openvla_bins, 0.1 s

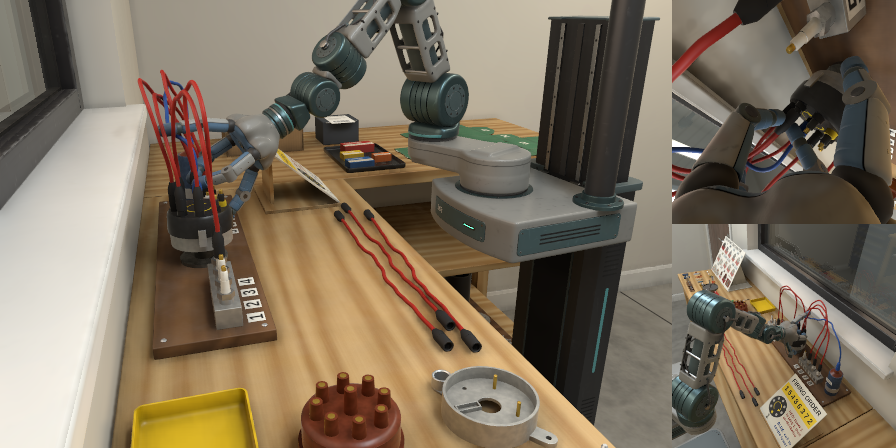R -235 -77 978, -76 60 -25, 54 37 -75, 8, tips 0 -11 156, 99 0 155, 0 16 158, -102 0 153. Base. Camera 1283, -2 -93 -36

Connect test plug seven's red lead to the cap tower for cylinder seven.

128 130 129 128 128 128 0 128 128 128 128 128 128 128 128 128 128 128 128 128 128 128
